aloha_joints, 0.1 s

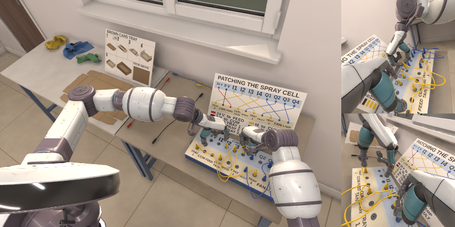R joints 67 44 -37 100 73 -72 -7, 725 -185 105, -16 12 -98, 71 71 -2, 0, tips 24 44 134, 28 65 136, 9 55 79. L joints 103 37 -86 110 63 -54 35, 676 -61 145, -10 -9 -99, -71 70 0, 49, tips 21 -10 153, 21 -105 155, 9 -55 93. Torso joints 422. Base. Camera 165 -299 1084, 46 43 -78, 54 -83 -14
[1.791, 0.639, -1.492, 1.917, 1.099, -0.943, 0.611, 0.41, 0.021, -0.010, 0.153, 0.021, -0.105, 0.155, 0.009, -0.055, 0.093, 1.168, 0.768, -0.639, 1.751, 1.273, -1.258, -0.116, 0.00, 0.024, 0.044, 0.134, 0.028, 0.065, 0.136, 0.009, 0.055, 0.079, 0.422, 0.000, 0.000, 0.000]

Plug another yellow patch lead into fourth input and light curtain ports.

[1.791, 0.638, -1.492, 1.917, 1.099, -0.943, 0.611, 0.41, 0.021, -0.011, 0.153, 0.021, -0.105, 0.155, 0.009, -0.055, 0.093, 1.166, 0.760, -0.644, 1.737, 1.266, -1.251, -0.123, 0.00, 0.024, 0.050, 0.132, 0.029, 0.060, 0.133, 0.009, 0.055, 0.079, 0.422, 0.000, 0.000, 0.000]
